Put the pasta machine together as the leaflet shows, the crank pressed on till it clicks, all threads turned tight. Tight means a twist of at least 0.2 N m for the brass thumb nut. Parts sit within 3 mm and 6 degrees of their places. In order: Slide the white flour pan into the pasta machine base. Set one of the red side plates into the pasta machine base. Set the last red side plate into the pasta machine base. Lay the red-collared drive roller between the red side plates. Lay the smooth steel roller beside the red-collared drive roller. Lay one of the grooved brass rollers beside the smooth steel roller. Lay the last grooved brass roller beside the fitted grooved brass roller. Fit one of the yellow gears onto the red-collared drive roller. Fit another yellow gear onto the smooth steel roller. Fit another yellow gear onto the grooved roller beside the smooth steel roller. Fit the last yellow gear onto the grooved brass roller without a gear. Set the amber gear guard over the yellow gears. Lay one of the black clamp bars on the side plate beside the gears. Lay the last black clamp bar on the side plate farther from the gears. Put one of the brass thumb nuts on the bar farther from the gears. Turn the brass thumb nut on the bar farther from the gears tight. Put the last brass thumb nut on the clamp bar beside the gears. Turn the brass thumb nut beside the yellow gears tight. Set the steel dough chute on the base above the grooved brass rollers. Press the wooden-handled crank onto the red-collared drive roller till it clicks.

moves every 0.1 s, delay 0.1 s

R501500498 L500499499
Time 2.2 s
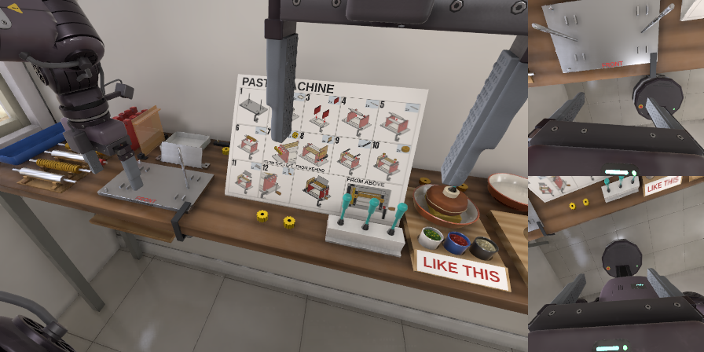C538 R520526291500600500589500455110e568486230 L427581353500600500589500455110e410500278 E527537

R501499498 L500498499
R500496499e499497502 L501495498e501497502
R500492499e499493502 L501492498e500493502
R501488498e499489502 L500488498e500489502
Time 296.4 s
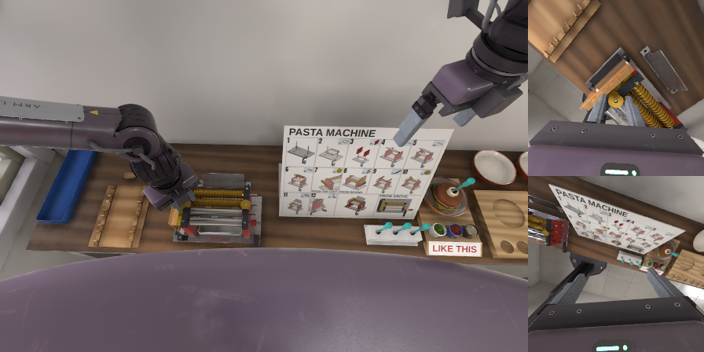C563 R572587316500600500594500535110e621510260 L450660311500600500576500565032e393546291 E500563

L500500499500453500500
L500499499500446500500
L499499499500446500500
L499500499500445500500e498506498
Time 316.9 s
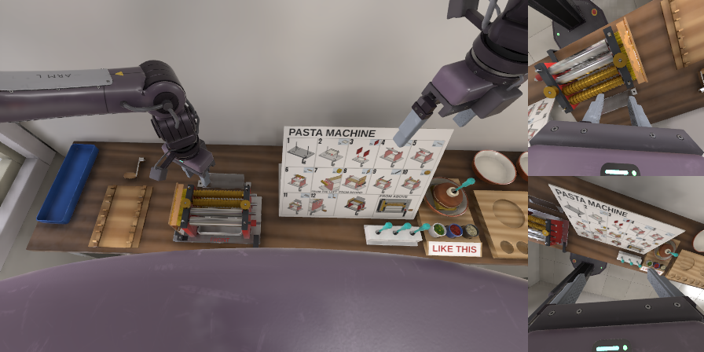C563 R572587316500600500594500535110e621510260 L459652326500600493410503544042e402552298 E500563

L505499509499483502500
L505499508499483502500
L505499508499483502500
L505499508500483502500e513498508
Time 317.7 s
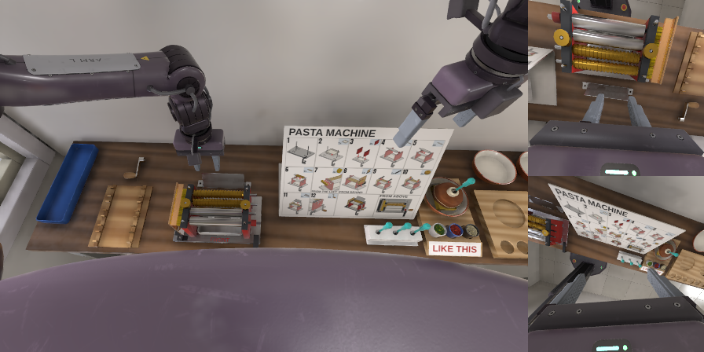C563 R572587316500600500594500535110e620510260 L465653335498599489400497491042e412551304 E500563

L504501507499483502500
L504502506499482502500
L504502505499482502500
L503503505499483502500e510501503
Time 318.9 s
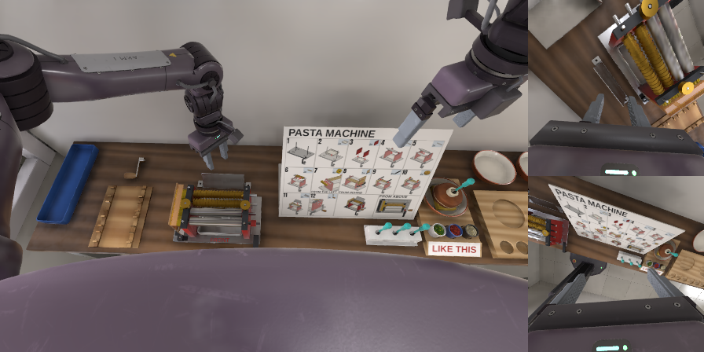C563 R572587315500600500594500535110e620511260 L469660342499599483438486422042e422558308 E500563

L500510499499482503500e510503503
L499510499499483503500e509506502
L499511498499483503500e508509501
L499511498499483503500
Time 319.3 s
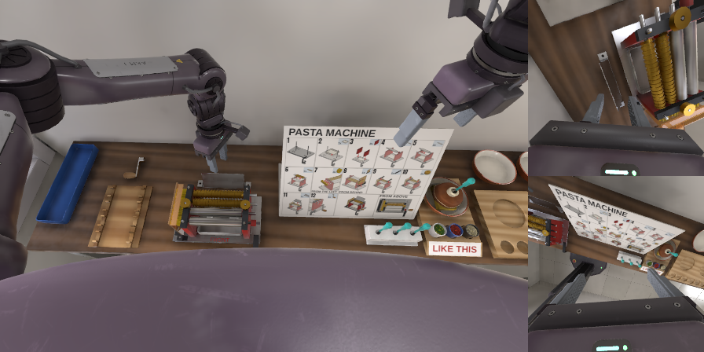C563 R572587316500600500594500535110e620510260 L469664342499598481463482409042e424560309 E500563

L499511498499483503500
L499511498499483503500
L499510498499484503500
L499512497499489502500
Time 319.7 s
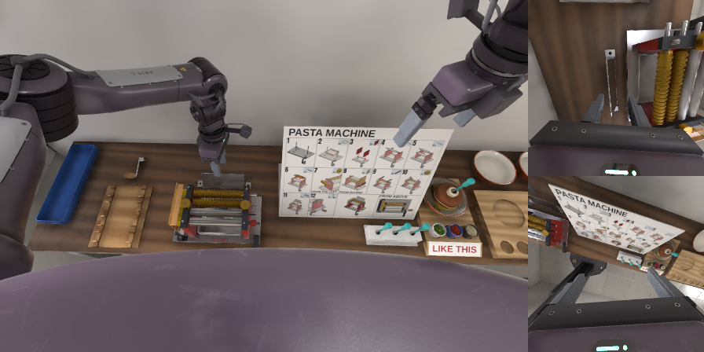C563 R572587315500600500594500535110e620511260 L469670341499598479489479403042e426565308 E500563

L499512497500495501500
L499508497
hold
hold
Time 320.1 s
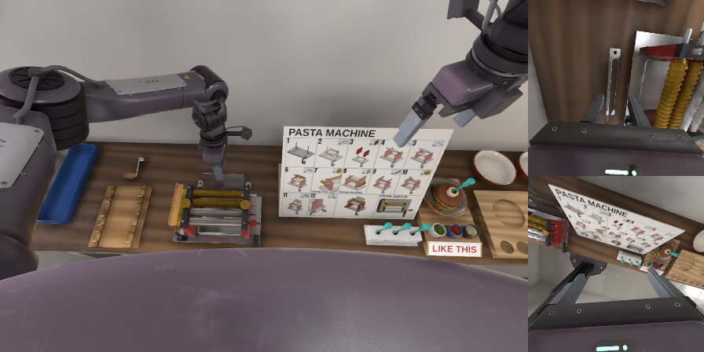C563 R572587315500600500594500535110e620511260 L469674341499598479496479402042e427567308 E500563

hold
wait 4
L499507497
L499516495
L499518494
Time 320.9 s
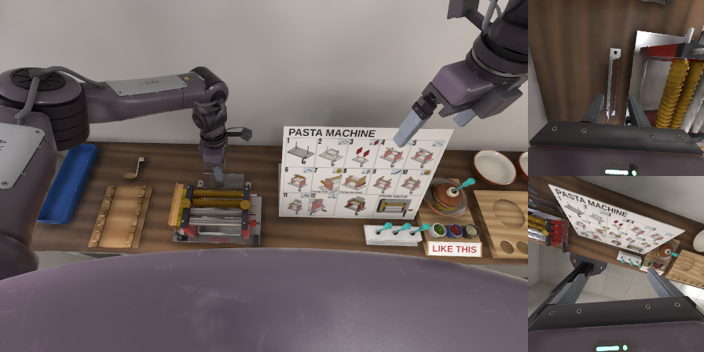C563 R572587315500600500594500535110e620511260 L469676340500598479496479402042e428569308 E500563

L499515495
L499513495
L499510496
L499506497
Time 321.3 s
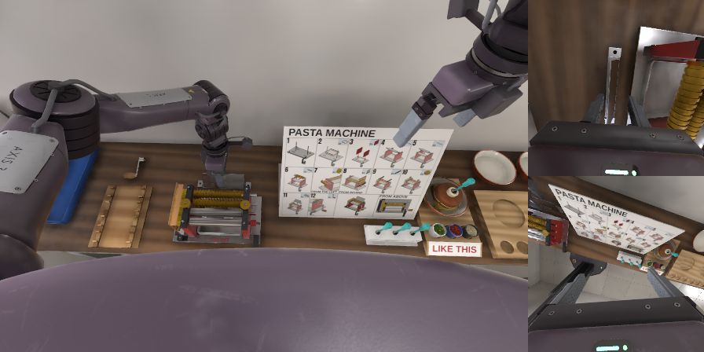C563 R572587315500600500594500535110e620511260 L469682339499598479496479402042e430572307 E500563

hold
hold
L499499499500499500460
L499499499500499500460
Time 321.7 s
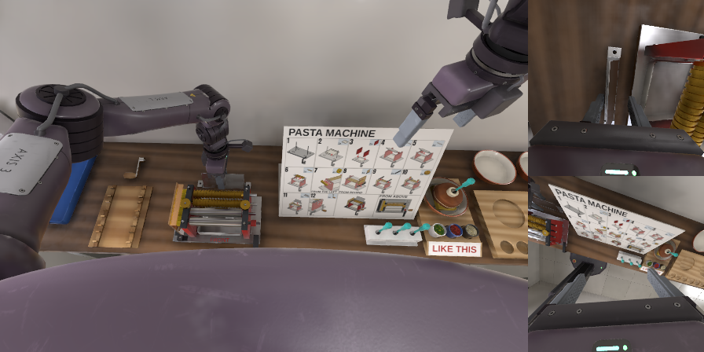C563 R572587315500600500594500535110e620511260 L469684338499598479496479402042e430573307 E500563

L499499499500500500460
hold
hold
L499499498500500500470
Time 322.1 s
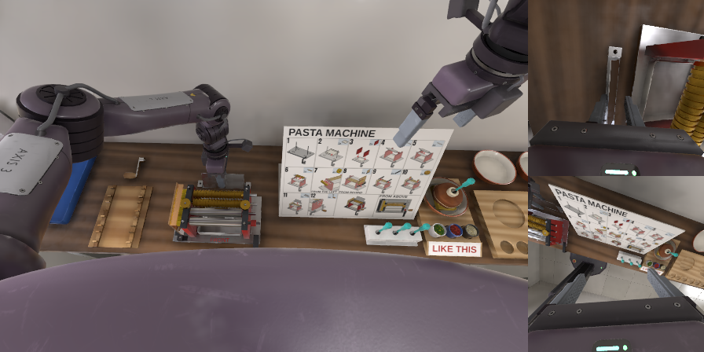C563 R572587315500600500594500535110e620511260 L469684339499598478497478402015e430573307 E500563

hold
hold
L499498499
L499491499
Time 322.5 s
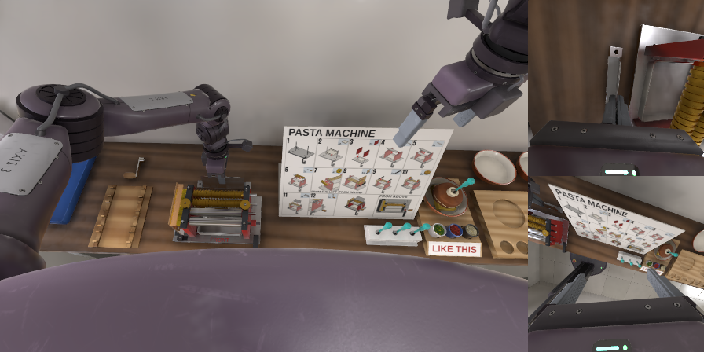C563 R572587315500600500594500535110e620511260 L469684338499598478497478402001e430573307 E500563

L499482499
L499473498499500500500
L499465497497500500500e497480506
L499456496494500500500e501469508
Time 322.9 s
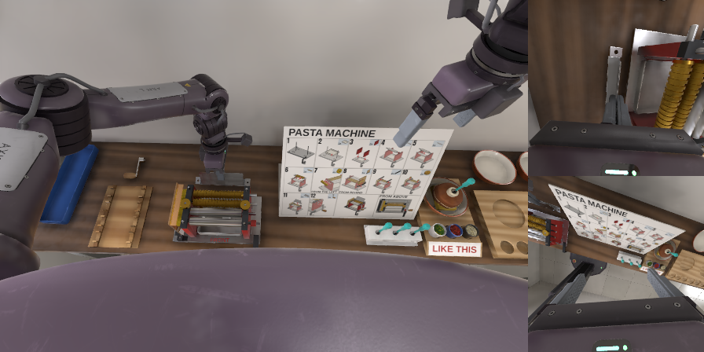C563 R572587315500600500594500535110e621511260 L469673338499597477497476403001e427567308 E500563

L500451492493500500500e502463509
L501451483492499500500e499460506
L500454474492499500500e496458502
Re498499503 L501458469492500500500e495463500
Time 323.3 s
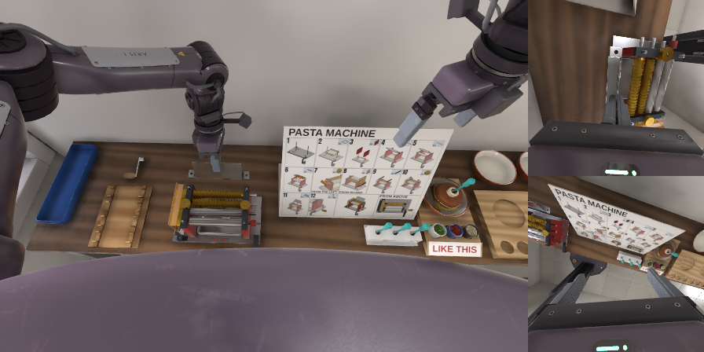C563 R571588315500600500594500535110e620511260 L469653331500594466498466406001e424549309 E500563

L501466467492500500500e495472498
L500489477
L500509492
L499513498499500500500
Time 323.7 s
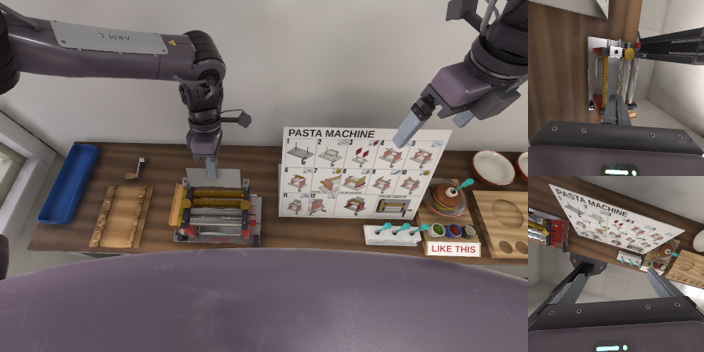C563 R572588316500600500594500535110e621511261 L470647323500591459498459409001e422544309 E500563

hold
hold
hold
hold
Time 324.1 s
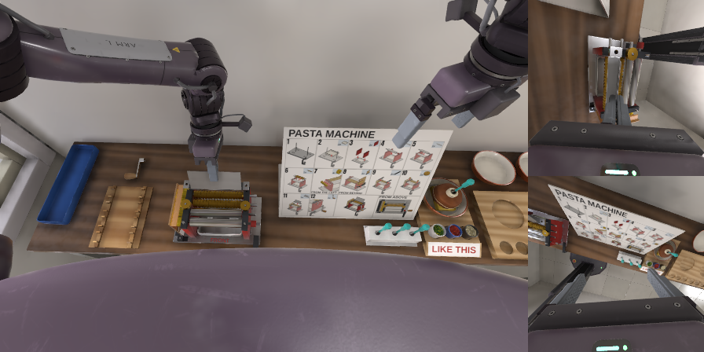C563 R572588315500600500594500535110e621511260 L470648323500591459498459409001e423544309 E500563

hold
L499501499
L499503499
L499504499
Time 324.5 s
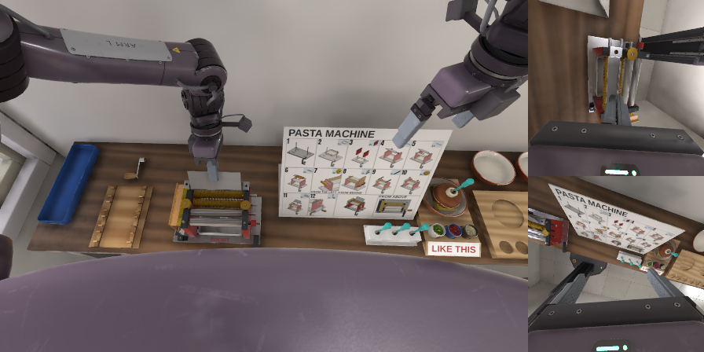C563 R572588316500600500594500535110e621511260 L470649323500591459498459409001e423545309 E500563

L499504499
L499504498500500501500
L499504498
L500504499
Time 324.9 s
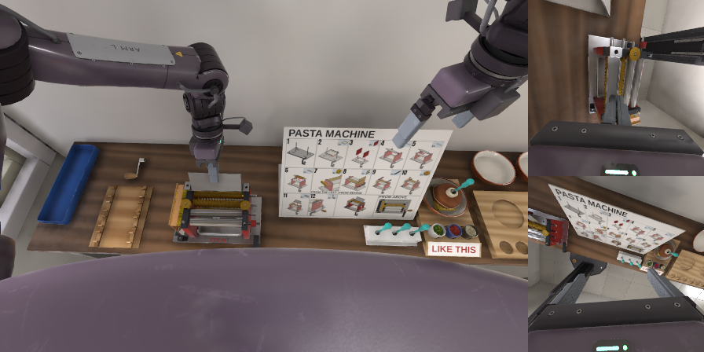C563 R572588315500600500594500535110e621511260 L470651323499591459498459409001e424546309 E500563

L501502501
L500500500
L497500499
L495500498
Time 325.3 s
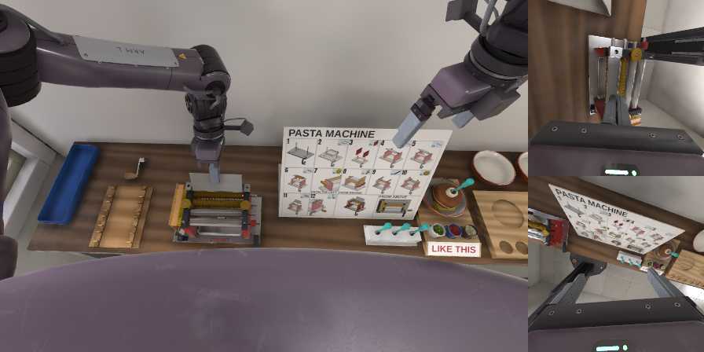C563 R572588316500600500594500535110e621511260 L470652323499591459498459409001e424547310 E500563

L497500497
L500500497
L501501497
L500501499
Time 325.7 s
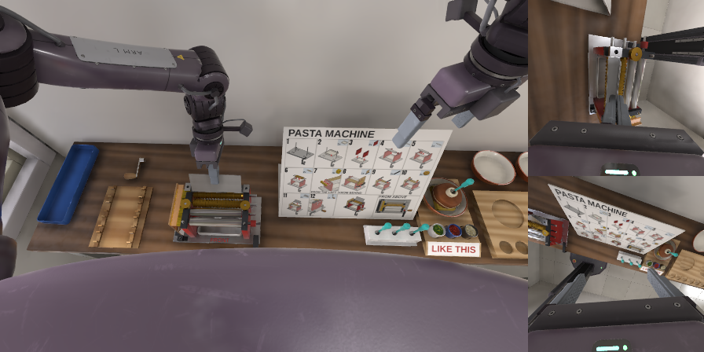C563 R571588316500600500594500535110e621511260 L470652323499591459498459409001e424547309 E500563

L498501500
L498502499
L499504498
L499505499
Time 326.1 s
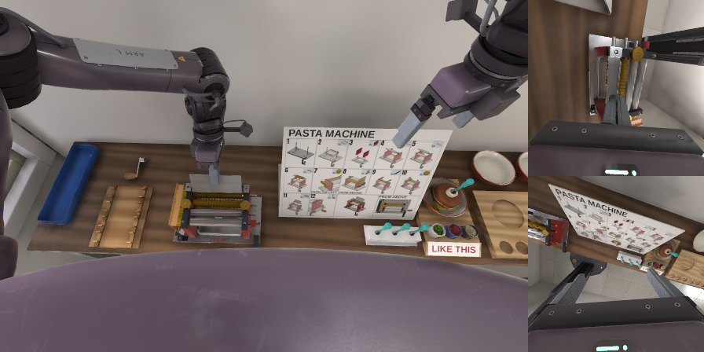C563 R572588315500600500594500535110e620511260 L470654323499591459498459409001e424548310 E500563

L499504499
hold
hold
L499501498500500500517
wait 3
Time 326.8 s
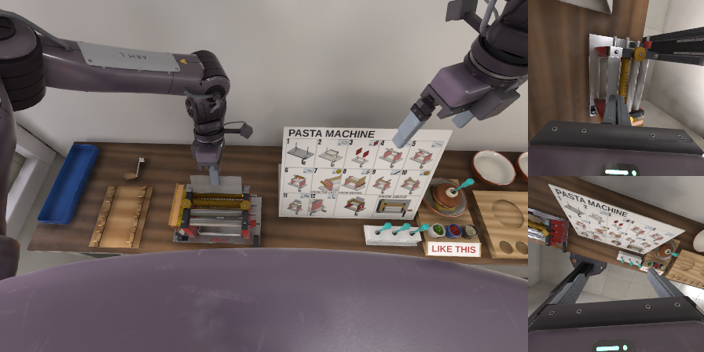C563 R572588316500600500594500535110e621511260 L470655323499591459498459409001e425549310 E500563

hold
hold
L499495501
L499487504
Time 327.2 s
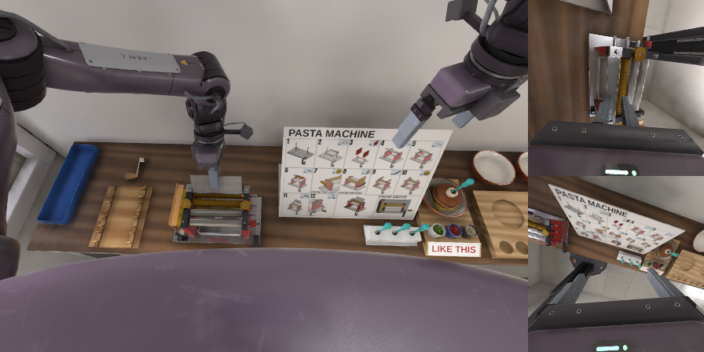C563 R572588316500600500594500535110e621511260 L470655323499591459498459409018e425548310 E500563

L499480507501499500504
L499476507
L500472506501496500500
L500468504503489502500e491478495
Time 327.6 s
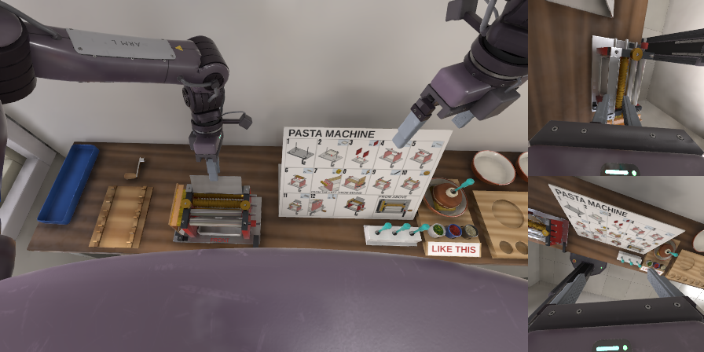C563 R572588315500600500594500535110e621511260 L470646326499591460500460409022e423543309 E500563

L496470503504484503500e486475492
L490480503505483502500e483486491
L483492505505483502500e478495490
L475506507505483502500
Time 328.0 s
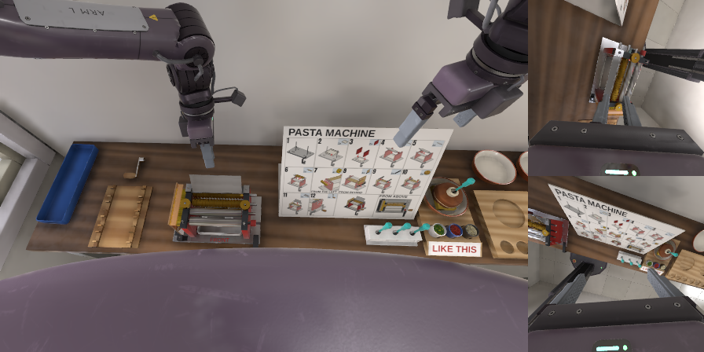C563 R571587316500600500594500535110e620511260 L468635329505594467523466409022e414535305 E500563

L470516510504483503500
L468520511504483503500
L468520511505483503500
L468520510506483503500
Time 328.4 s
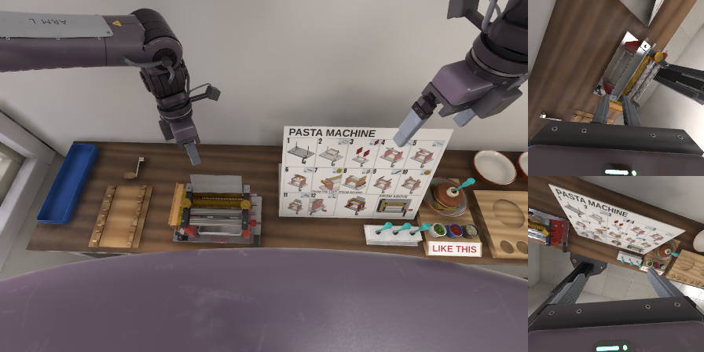C563 R572587316500600500594500535110e621511260 L455642333509596475547474416022e405540300 E500563

L468519510506483503500
L468519510505483503500
L468518510505484502500
L468519511505484502500
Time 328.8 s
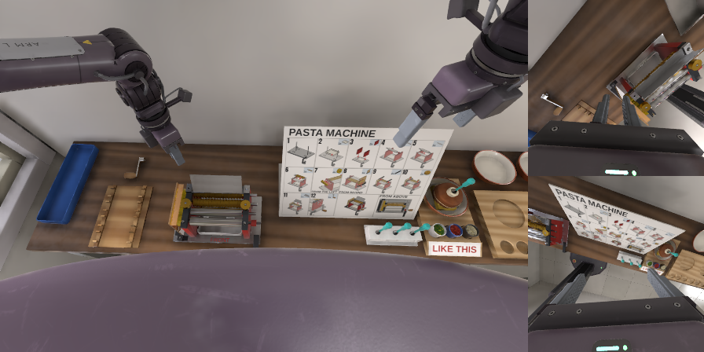C563 R572587316500600500594500535110e621511260 L441650338510598485569482430022e397545295 E500563

L468519511506483503500
L468519511506483503500
L468518510505483503500
L469518510505483503500
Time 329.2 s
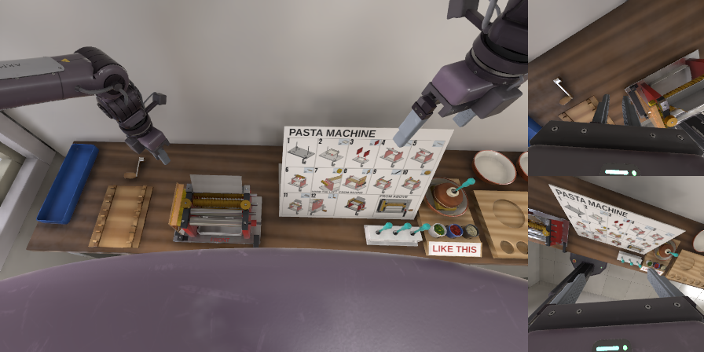C563 R572587316500600500594500535110e621511260 L427659344508600495585490449022e393550290 E500563

L469518511505483503500
L468518511506483503500
L468519511506483503500
L468519510505483503500e502510500
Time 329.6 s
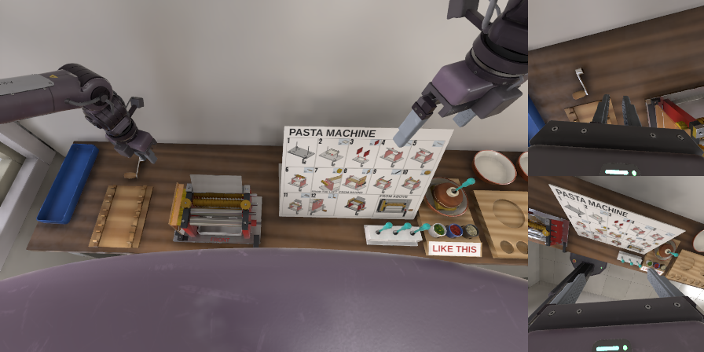C563 R572587316500600500594500535110e621511260 L412668349504600504596498473022e391555287 E500563

L468518510505483503500e504510503
L469517511506484503500
L473517509505486502500
L482517506503491501500
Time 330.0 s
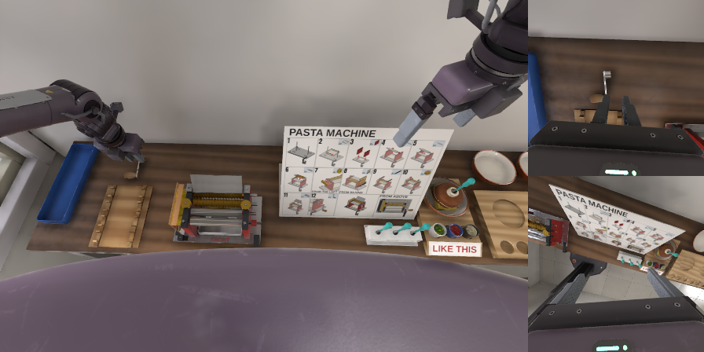C563 R572587316500600500594500535110e621511260 L398676354497599512600503498022e392560287 E500563

L492513503502496501500
L498506500
hold
L501499498500500500500
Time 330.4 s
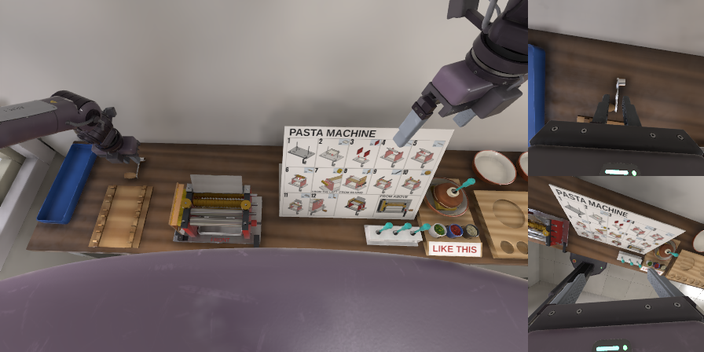C563 R572587316500600500594500535110e621511260 L395681355496599514600504504022e393563288 E500563

hold
L500502499
L500510500500499500500
L501516501500498500500
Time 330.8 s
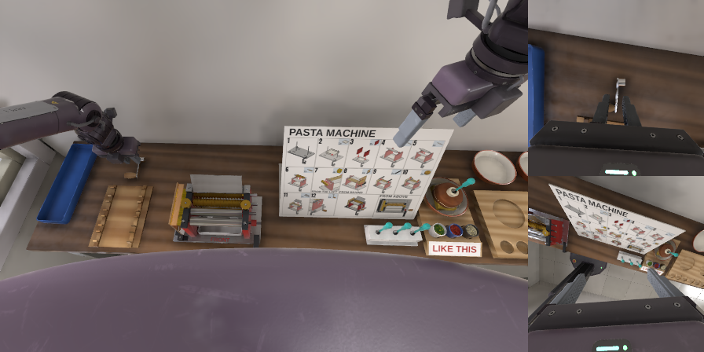C563 R572587316500600500594500535110e621511260 L395684355496599514600503505022e394565289 E500563

L501516502
L501514501500499500500
L500512500
L500508500
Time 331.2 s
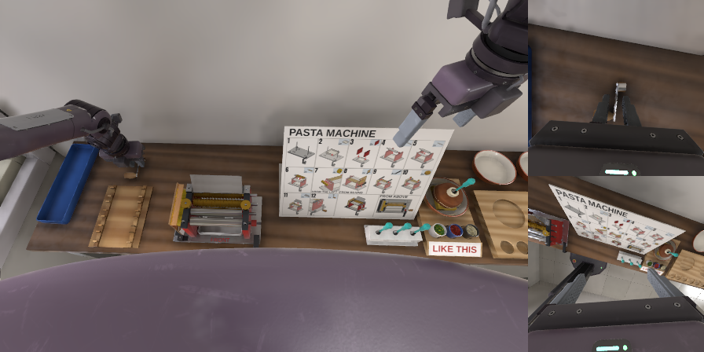C563 R572587316500600500594500535110e621511260 L395691356496599513600504507022e398570291 E500563

L501504499
L500500499
hold
L500499499500500500478
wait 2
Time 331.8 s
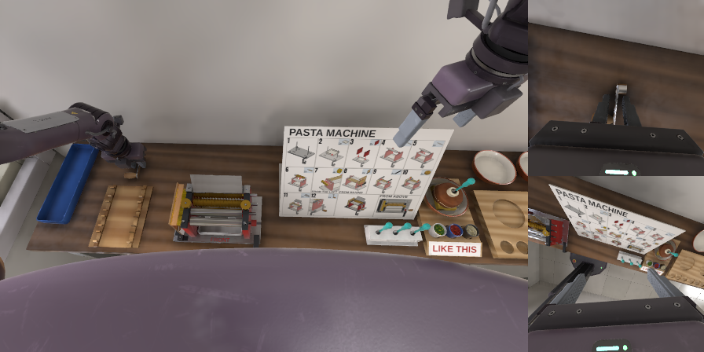C563 R572587316500600500594500535110e621511260 L395692357496599513600503507022e400571291 E500563

hold
hold
hold
L501495498
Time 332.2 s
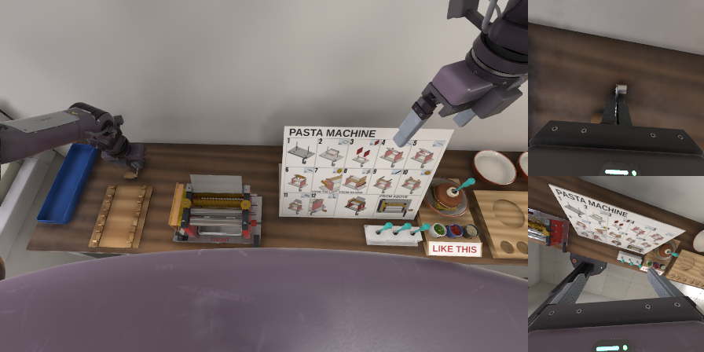C563 R572587316500600500594500535110e621511260 L395692357496599513600503507003e400571291 E500563

L501487498
L504481498500502501500
L512480497500508501500e494483499
L521480495501513502500e494483501
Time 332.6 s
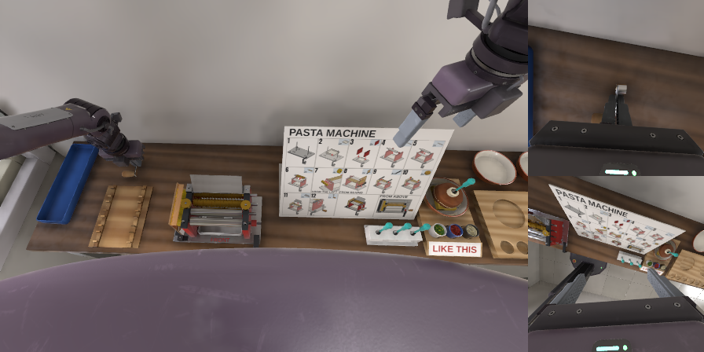C563 R572587316500600500594500535110e621511260 L396686356495599514600504504003e396566290 E500563

L527480495501515503500e496484501
L530481494500517503500e498487501
L530481494500518502500e498489500
L530481494501518502500e498493500
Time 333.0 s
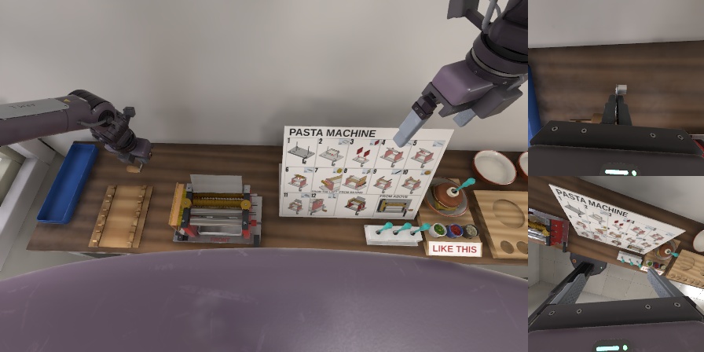C563 R572587316500600500594500535110e621511260 L408678354495599516597508479003e393559289 E500563

L530481494501518503500e500493502
L531481494500518503500
L531481494500518503500
L531481494501518502500
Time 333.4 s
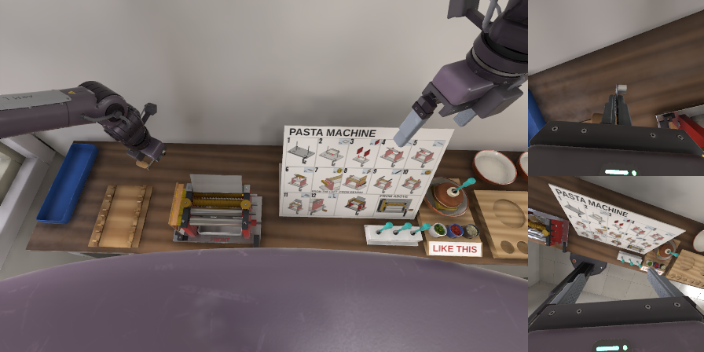C563 R572587316500600500594500535110e621510260 L420670352495598518589512456003e393556289 E500563

L530481494501518502500
L530481494501517503500
L530481494501517504500
L530481494500518503500e511488511
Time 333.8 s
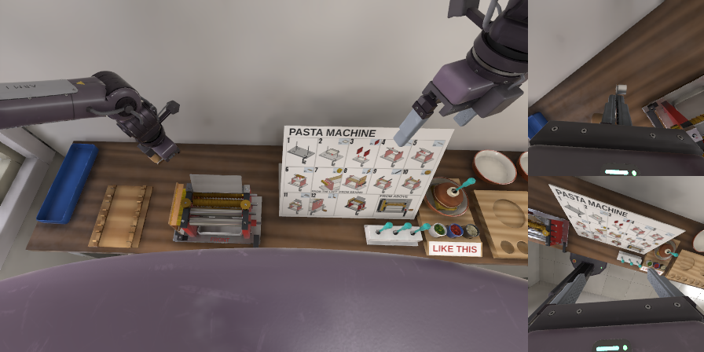C563 R572587316500600500594500535110e621510260 L435661350497598520571517432003e394550292 E500563

L530481494500518503500e512488512
L530482492501518504500e513489511
L529483489501517504500
L528482487501517503500
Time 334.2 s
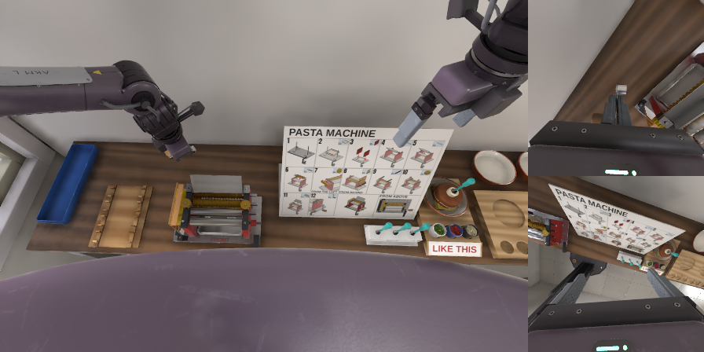C563 R572587316500600500594500535110e621511260 L448654347497597522548521415003e399545296 E500563

L526483484501518504500
L526484482501518504500
L525484481501517504500
L525484479501517504500e515488509
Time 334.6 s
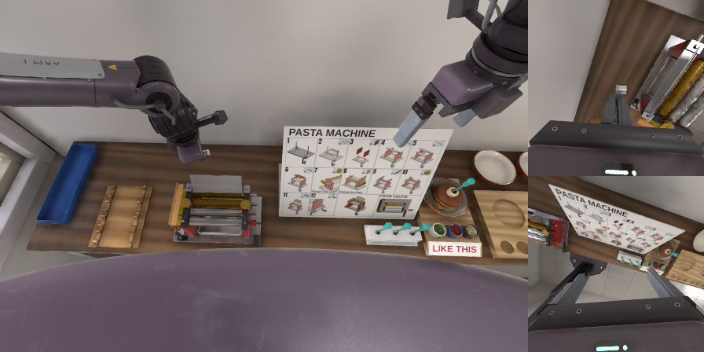C563 R572587316500600500594500535110e621511260 L460646341498597525522524406003e403541299 E500563

L525484479501518504500
L524484479500518504500
L525484480501517505500
L525485479501517505500
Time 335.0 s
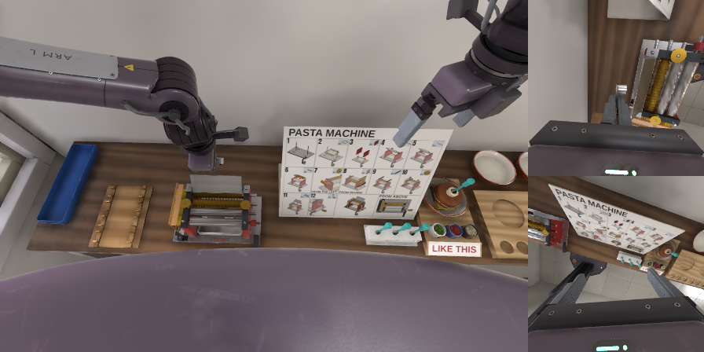C563 R572587316500600500594500535110e620511260 L471640332498597526494526404003e410536303 E500563

L525484479501517505500
L524484479501517505500e526484508
L524484479501517505500e529481507
L524485479501517505500e529484506
